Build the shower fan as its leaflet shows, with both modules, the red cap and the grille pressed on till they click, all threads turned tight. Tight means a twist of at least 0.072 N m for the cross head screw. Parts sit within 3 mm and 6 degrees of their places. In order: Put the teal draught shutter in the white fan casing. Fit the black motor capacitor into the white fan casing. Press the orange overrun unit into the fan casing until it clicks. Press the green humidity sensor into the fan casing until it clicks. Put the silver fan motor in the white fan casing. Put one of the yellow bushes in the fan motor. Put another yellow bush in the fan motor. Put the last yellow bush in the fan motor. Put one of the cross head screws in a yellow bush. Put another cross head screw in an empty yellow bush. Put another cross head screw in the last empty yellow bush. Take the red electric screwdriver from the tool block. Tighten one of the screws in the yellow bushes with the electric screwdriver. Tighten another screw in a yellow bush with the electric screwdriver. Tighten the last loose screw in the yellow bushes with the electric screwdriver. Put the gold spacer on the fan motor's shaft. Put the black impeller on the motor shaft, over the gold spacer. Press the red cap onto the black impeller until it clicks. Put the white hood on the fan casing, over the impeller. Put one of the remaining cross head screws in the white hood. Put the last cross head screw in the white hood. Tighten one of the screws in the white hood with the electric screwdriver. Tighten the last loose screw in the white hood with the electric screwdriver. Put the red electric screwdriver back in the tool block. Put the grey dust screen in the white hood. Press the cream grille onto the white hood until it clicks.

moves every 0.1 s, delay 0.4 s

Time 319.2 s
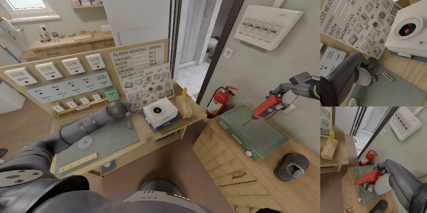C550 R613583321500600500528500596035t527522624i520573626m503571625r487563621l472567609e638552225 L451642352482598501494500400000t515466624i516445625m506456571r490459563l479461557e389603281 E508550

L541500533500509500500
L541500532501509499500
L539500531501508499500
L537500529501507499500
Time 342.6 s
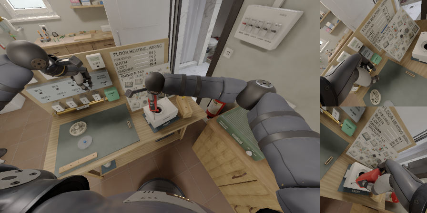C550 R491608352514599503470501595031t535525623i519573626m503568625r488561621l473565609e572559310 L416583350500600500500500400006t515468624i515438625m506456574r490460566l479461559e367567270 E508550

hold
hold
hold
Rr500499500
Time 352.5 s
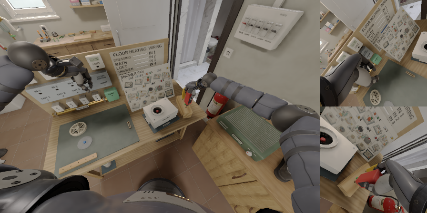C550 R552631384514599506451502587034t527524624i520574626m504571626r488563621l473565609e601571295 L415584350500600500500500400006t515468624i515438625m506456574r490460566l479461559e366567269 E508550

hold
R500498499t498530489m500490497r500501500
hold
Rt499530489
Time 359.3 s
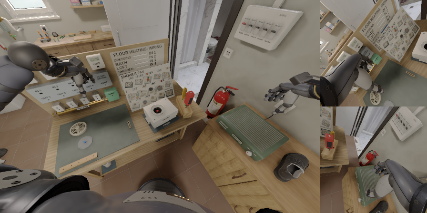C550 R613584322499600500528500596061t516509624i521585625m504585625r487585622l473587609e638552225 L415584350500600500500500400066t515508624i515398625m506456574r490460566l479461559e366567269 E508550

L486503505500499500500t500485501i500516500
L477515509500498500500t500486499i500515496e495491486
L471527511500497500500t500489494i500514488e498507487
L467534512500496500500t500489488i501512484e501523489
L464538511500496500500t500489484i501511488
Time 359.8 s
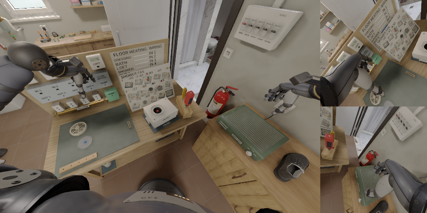C550 R613584322499600500528500596061t516509624i521585625m504585625r487585622l473587609e638552225 L415584350500600500500500400069t515510624i515397624m506456574r490460566l479461559e366566268 E508550

L465540508500496500500t501488488i501510494
L467542504500495500500t501488494i501510499
L469544499501495501500t501490498i500505500
L471545495501496501500t500497499i500504500
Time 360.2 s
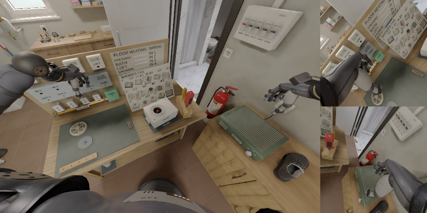C550 R613584322499600500528500596061t516509624i521585625m504585625r487585622l473587609e638552225 L403594355500600500504500400039t516491618i516420613m506456574r490460566l479461559e365569264 E508550

L474546490500496501500
L477546486500495500500t500501500
L481546481500495500500t501498500
L484545476500495501500t500499500
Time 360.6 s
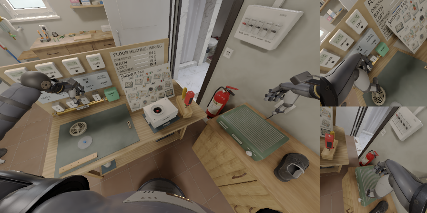C550 R613583322499600500528500596061t516509624i521585625m504585625r487585622l473587609e638552225 L388612357501600500511500401018t517477607i517431608m506456574r490460566l479461559e368581257 E508550

L488544472500496501500t500497499i501504499m500501499
L492543469500496500500t500498500i500500501m500501500
L496541466500496500500i500499500e514514466
L498539463500496500500m500500501
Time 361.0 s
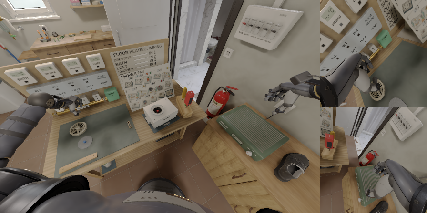C550 R613583322499600500528500596061t516509624i521585625m504585625r487585622l473587609e638552225 L378632351501600500517500402016t517476606i517433608m506456574r490460566l479461559e372592248 E508550

L500536463500496500500
L501533465500496500500
L501525473500497501500
L501518481
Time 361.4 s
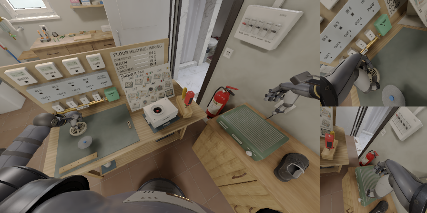C550 R613584322499600500528500596061t516509624i521585625m504585625r487585622l473587609e638552225 L374651338501600500524500403013t517473606i517434608m506457574r490460566l479461559e377600234 E508550

L501510490500499500500
L500504497
hold
hold
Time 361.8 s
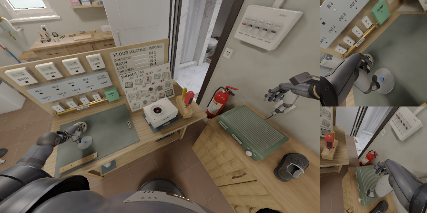C550 R613584322499600500528500596061t516509624i521585625m504585625r487585622l473587609e638552225 L374665323500600500529500404013t517473606i517433607m506457574r490460566l479461559e384605221 E508550

L500500500
hold
hold
L500500501
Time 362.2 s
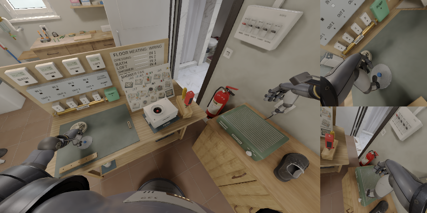C550 R613584322499600500528500596061t516509624i521585625m504585625r487585622l473587609e638552225 L374667321500600500530500405013t517473606i517433607m506457574r490460566l479461559e386606218 E508550

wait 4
Le509510500
Le517518500
Le515515501
L500500500
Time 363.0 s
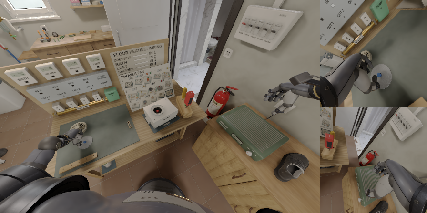C550 R613584322499600500528500596061t516509624i521585625m504585625r487585622l473587609e638552225 L374668321500600500530500405013t517473606i517433607m506457574r490460566l479461559e386606219 E508550

hold
hold
hold
hold
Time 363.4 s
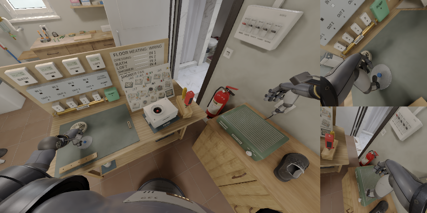C550 R613584322499600500528500596061t516509624i521585625m504585625r487585622l473587609e638552225 L374667321500600500530500405013t517473606i517433607m506457574r490460566l479461559e391611219 E508550

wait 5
L499508499
L499517498
L499520498499500500500
L500518500
L500514501
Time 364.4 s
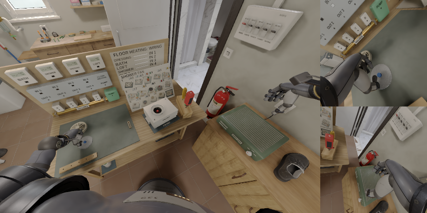C550 R613584322499600500528500596061t516509624i521585625m504585625r487585622l473587609e638552225 L374668321500600500530500405013t517473606i517433607m506457574r490460566l479461559e391611219 E508550

L500510500
L500505500
hold
L500500500
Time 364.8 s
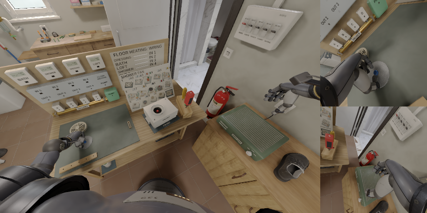C550 R613584322499600500528500596061t516509624i521585625m504585625r487585622l473587609e638552225 L374675320500600499530499404013t517473606i517433607m506457574r490460566l479461559e393613220 E508550

hold
hold
hold
L500501500
hold
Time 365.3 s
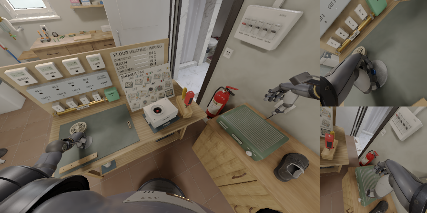C550 R613584322499600500528500596061t516509624i521585625m504585625r487585622l473587609e638552225 L374678321500600500530500405013t517473606i517433607m506457574r490460566l479461559e393614220 E508550

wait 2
L500500500t500496500i500503501
Lt500495500i500504501
Li500504500
Li500505500
Lt500503500i500505500
L500500500i500505500
Lt500501500i500501500
Lt500497499i500501499m500500498r500500499l500500499
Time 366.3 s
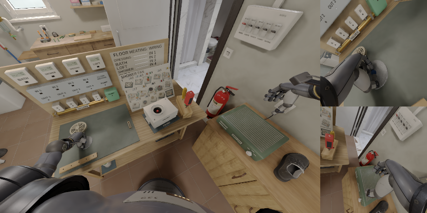C550 R613584322499600500528500596061t516509624i521585625m504585625r487585622l473587609e638552225 L374678321500600500530500405007t517469606i518437608m506457574r490460566l479461559e393614220 E508550

Lt501495498i501501498m500500497r500500497l501500497
Lt501495498i501503498m500500497
Lt500497499i500503499m500500497r500500497l501499497
Lt500499500i500502500m500500497r500500497
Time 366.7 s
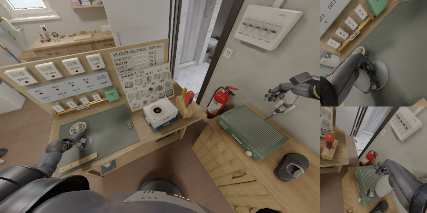C550 R613584322499600500528500596061t516509624i521585625m504585625r487585622l473587609e638552225 L374678321500600499530499405007t517471606i518441608m506457574r490460566l479461559e393614220 E508550

Lm500500497r500499498l500499498
hold
L500497500
L501494500
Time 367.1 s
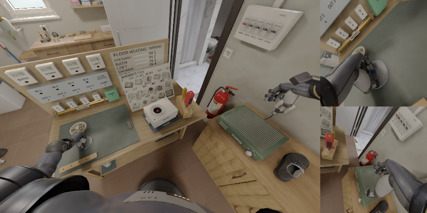C550 R613584322499600500528500596061t516509624i521585625m504585625r487585622l473587609e638552225 L374678321500600499530499405004t518468606i519441607m507457571r490460563l479460556e393614220 E508550

L505489502
L512485505500502500500
L526485511500504500500
L538487517500505500500
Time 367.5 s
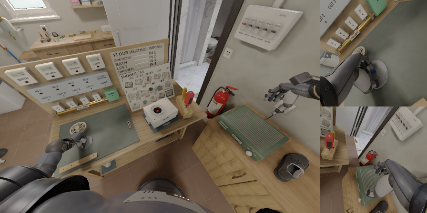C550 R613584322499600500528500596061t516509624i521585625m504585625r487585622l473587609e638552225 L374678321500600499530499405004t518468606i518440608m507457568r490459561l479459554e393614220 E508550

L546488520500505500500
L548488521500506500500
L548488521500506500500
L548488521500506500500
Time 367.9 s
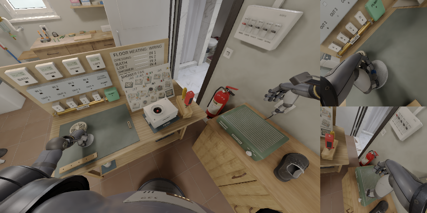C550 R613584322499600500528500596061t516509624i521585625m504585625r487585622l473587609e638552225 L380672323500600500527500404004t518468606i518440608m507457568r490459560l479459554e394614221 E508550

L548487521500506499500
L549487521500506499500
L548488521500506500500
L548488521500506500500
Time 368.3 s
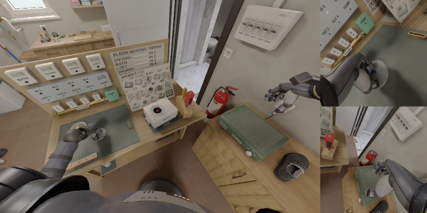C550 R613584322499600500528500596061t516509624i521585625m504585625r487585622l473587609e638552225 L400667332500600500519500402004t518468606i518440608m507457568r490459560l479459554e398619228 E508550

L548487521500506499500
L548487521500506499500
L548488521500507500500
L548488521500507500500
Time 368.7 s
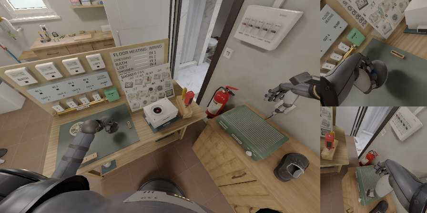C550 R613584322500600500528500596061t516509624i521585625m504585625r487585622l473587609e638552225 L421662341500600500510500400004t518468606i518440608m507457568r490459560l479459554e404625240 E508550

L548487521500506500500
L548488521500506500500t499500500i500503498l500500501
L549489521500507499500
L549490521501508499500
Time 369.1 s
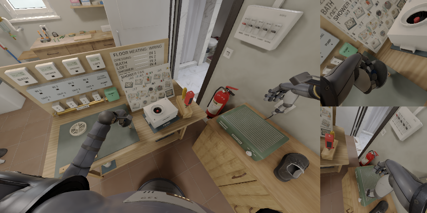C550 R613584322500600500528500596061t516509624i521585625m504585625r487585622l473587609e638552225 L442656350500600500500500400004t518468606i518440608m507457568r490459560l479459554e412629254 E508550

L549492521501507500500
L549494520500505500500e522490533
L547496520500504500500e513485535
L542499519500504499500t500498499i501504499r500499499l500500499e507483535
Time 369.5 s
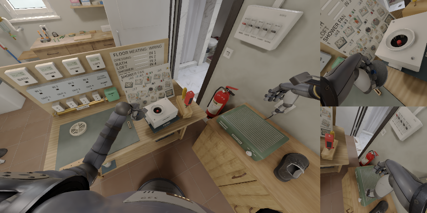C550 R613584322500600500528500596061t516509624i521585625m504585625r487585622l473587609e638552225 L463651359500600499491499400005t517468607i518441607m507457568r490459561l478459555e424630269 E508550

L532501514500504499500m500499499e503485527
L520502509501503499500t500497498i501505498m500499498r500499498l500500498e504491515
L509502504e503496505
L503501500t500498499m500500498
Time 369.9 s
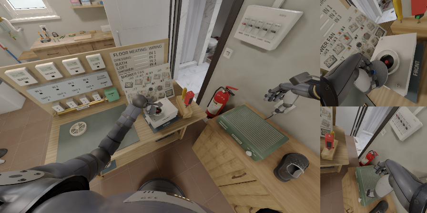C550 R613584322499600500528500596061t516509624i521585625m504585625r487585622l473587609e638552225 L484649368499600499482499402005t517468607i518441607m507457568r490459561l478459555e434626283 E508550

L500500499500500500500t500499500i500503499m499500500
L499500500m500500501r500500501l501500501
Li501504498m500500502
Lt500499499
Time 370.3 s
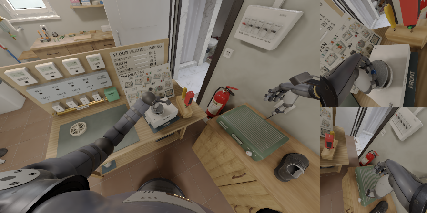C550 R613584322499600500528500596061t516509624i521585625m504585625r487585622l473587609e638552225 L494649372500600500478500402004t517467606i519441608m507456566r490458559l478459553e436621291 E508550

hold
hold
hold
L501500500
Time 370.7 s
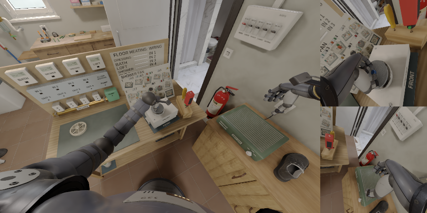C550 R613584322499600500528500596061t516509624i521585625m504585625r487585622l473587609e638552225 L494649372500600500478500402005t517468607i518441608m506456567r490458559l479459554e436621291 E508550

L502502500500500501500
L502505500
L501507500
L500507499
L500507499
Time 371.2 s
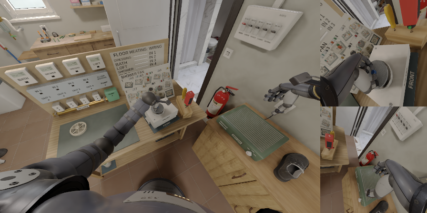C550 R613584322499600500528500596061t516509624i521585625m504585625r487585622l473587609e638552225 L494649372500600500478500402005t517468607i519441608m506456567r490458560l479459554e436621291 E508550

L500509500
L500510500e496499501
L500507500e495499502
Le498500501
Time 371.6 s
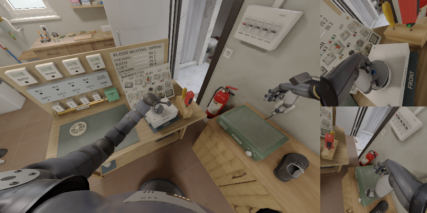C550 R613584322499600500528500596061t516509624i521585625m504585625r487585622l473587609e638552225 L495652372499600500478500402005t517468607i519441608m506456567r490458560l479459554e437622291 E508550

hold
L500501500t500498499
Li500503499
Lt500499500i500501500
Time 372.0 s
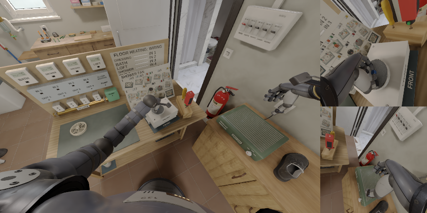C550 R613584322499600500528500596061t516509624i521585625m504585625r487585622l473587609e638552226 L495655373499600500478500402005t517468607i519441608m506456567r490458560l479459554e436622291 E508550

Lt500501500i500499500
Lt500503501i500498500
Lt500504501i500497500
Lt500504501i500497500
Lt500504500i500497500
hold
L500499500i500498500
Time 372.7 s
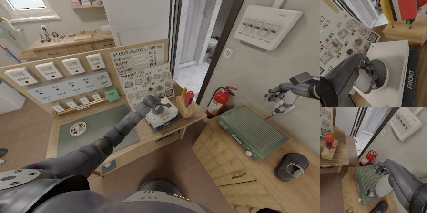C550 R613584322499600500528500596061t516509624i521585625m504585625r487585622l473587609e638552225 L495655372499600500478500402007t517469607i519440607m506456567r490458560l479459554e435621291 E508550

L500491500t500502500
L500482500t500501500
L500478500t500498500i499499500m500501503r500500502l500500502
L500480500m500501505l500500503
L500488500m500500505
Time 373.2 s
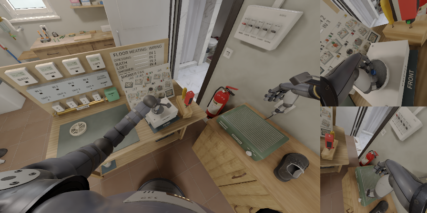C550 R613584322499600500528500596061t516509624i521585625m504585625r487585622l473587609e638552225 L495655372499600500478499402012t517473607i519436607m506456567r490458560l479459554e435621291 E508550

Lr500500502
Lm500500502l500500502
Lr499500502
Li500500501l500501501
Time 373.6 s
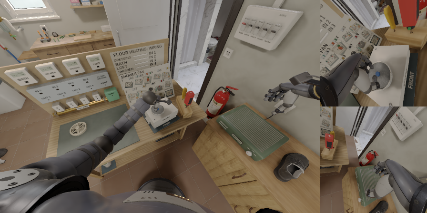C550 R613584322499600500528500596061t516509624i521585625m504585625r487585622l473587609e638552225 L495647372499600500478500402012t517472607i518435607m506457570r490458561l479459556e435620293 E508550

Lt501503504i499496506r500501501
Lt500513513i497484515r500501501l500501501
Lt501525517i497470516
Lt499533512i499467508r500501501
Lt499527503r500500501
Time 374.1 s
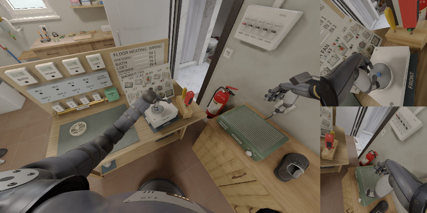C550 R613584322499600500528500596061t516509624i521585625m504585625r487585622l473587609e638552225 L495646372499600500478500402011t517471607i518434608m506457574r490458564l478460558e435620293 E508550

Lt497515498i501491498r500500501l501500500
hold
hold
hold
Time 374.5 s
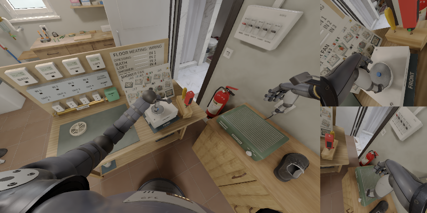C550 R613584322499600500528500596061t516509624i521585625m504585625r487585622l473587609e638552225 L495646372499600500478500402060t518502625i514399625m506457574r490460565l478461559e435620293 E508550

L492495499t500487502i500506501
L483491497500499500500t500482502i500512501
L469495494500498500500t500484501i500511500
L457503492500498500500t500488500i500507499
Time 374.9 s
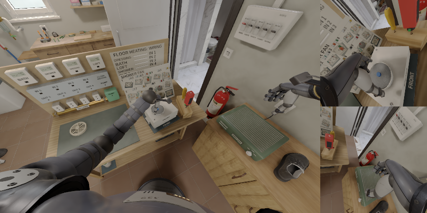C550 R613584322499600500528500596061t516509624i521585625m504585625r487585622l473587609e638552225 L495646372499600500478500402070t515512623i515396624m506457574r490460566l479461559e435620293 E508550

L449507490500497500500t500488500i500509499
L447507490500497500500t500487500i500512500
L447506490500497500500t500490500i500512500
L447506490499497500500t500498500i500511500
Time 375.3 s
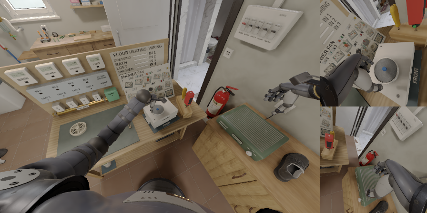C550 R613584322499600500528500596061t516509624i521585625m504585625r487585622l473587609e638552225 L485644371499600500480500402046t515494625i515409626m506457574r490460566l479461559e430620291 E508550

L448507490499498500500t500499500i500505500e462491477
L448507490500498500500t500498500i500504500e462489476
L447507490500497500500t500494499i500506499
L447507490500497500500t500498500i500501500
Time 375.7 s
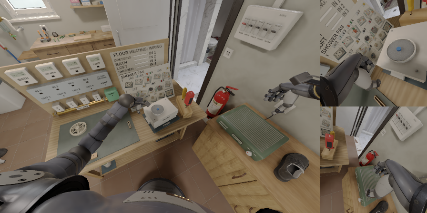C550 R613584322499600500528500596061t516509624i521585625m504585625r487585622l473587609e638552225 L463647366499600500484500401026t515481625i515422625m506457574r490460566l479461559e414621282 E508550

L447506490500497500500
L447507490500497500500
L447507490500497500500
L448507490500497500500
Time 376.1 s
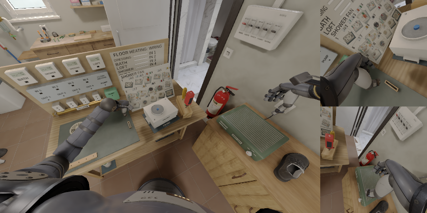C550 R613584322499600500528500596061t516509624i521585625m504585625r487585622l473587609e638552225 L440650362499600500488500401020t515478624i515430625m506457574r490460566l479461559e398616271 E508550

L448506490500497500500
L447507490500497500500
L447507490500497500500
L448507490500497500500
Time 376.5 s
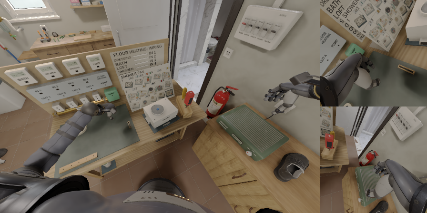C550 R613584322499600500528500596061t516509624i521585625m504585625r487585622l473587609e638552225 L417653358500600500492500400022t515479625i515428625m506457574r490460566l479461559e386609260 E508550

L448506491500497500500
L447506490499497500500
L447507490500497501500
L448507490500497501500
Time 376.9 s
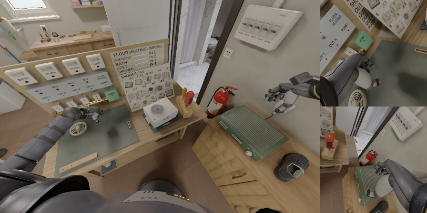C550 R613584322499600500528500596061t516509624i521585625m504585625r487585622l473587609e638552225 L394656354500600500496500400022t515479625i515428625m506457574r490460566l479461559e377601252 E508550

L451506490500498500500
L455505492500498500500
L464505493500498500500
L475503495
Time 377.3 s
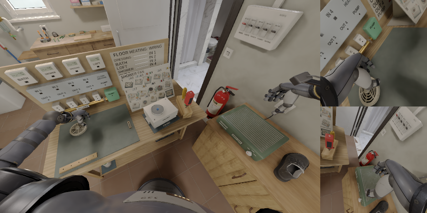C550 R613584322499600500528500596061t516509624i521585625m504585625r487585622l473587609e638552225 L371659350500600500501500400022t515479625i515428625m506457574r490460566l479461559e372594248 E508550

L487502497
hold
hold
hold
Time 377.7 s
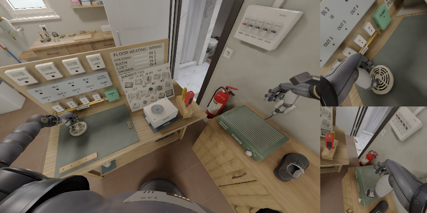C550 R613584322499600500528500596061t516509624i521585625m504585625r487585622l473587609e638552225 L354661346501600500504500400022t515479625i515428625m506457574r490460566l479461559e371592248 E508550

hold
hold
hold
L500507500500499500500
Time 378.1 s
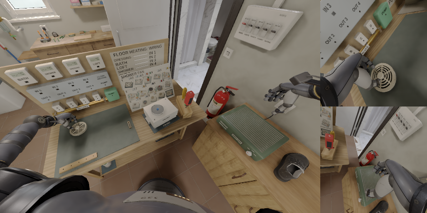C550 R613584322499600500528500596061t516509624i521585625m504585625r487585622l473587609e638552225 L352661346500600500504500400022t515479625i515428625m506457574r490460566l479461559e371592248 E508550

L499515501
L499518501
L499516500
L500513499
L500509500
L501505500
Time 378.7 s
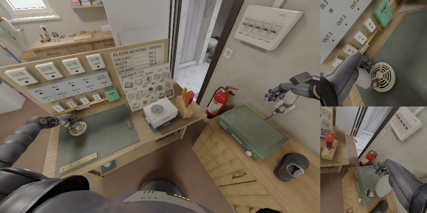C550 R613584322499600500528500596061t516509624i521585625m504585625r487585622l473587609e638552225 L351665346500600500504500400022t515479625i515428625m506457574r490460566l479461559e372594249 E508550

hold
hold
hold
Lt500495500i500505500
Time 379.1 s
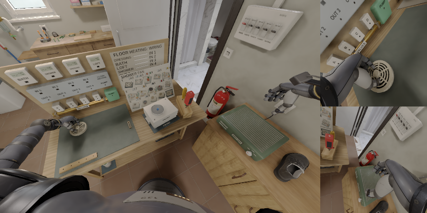C550 R613584322499600500528500596061t516509624i521585625m504585625r487585622l473587609e638552225 L351670346500600500504500400022t515479625i515428625m506457574r490460566l479461559e375597251 E508550

hold
Lt500495500i500505500
Lt500495500i500505500
Lt500495500i500505500
Lt500498500i500505500
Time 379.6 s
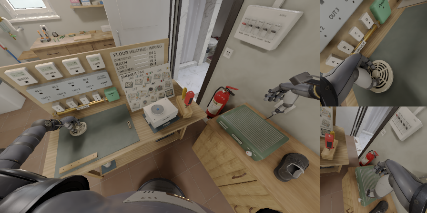C550 R613584322499600500528500596061t516509624i521585625m504585625r487585622l473587609e638552225 L351671346500600500504500400018t515476625i515430625m506457574r490460566l479461559e375597251 E508550

Lt500495499i500505499
Lt501490497i501510497m500500497r500500498l500500498
Lt501485495i502514495r500500497
Lm500500497r500500497l501500497
Lt501484496i502515496m500500497r500500497
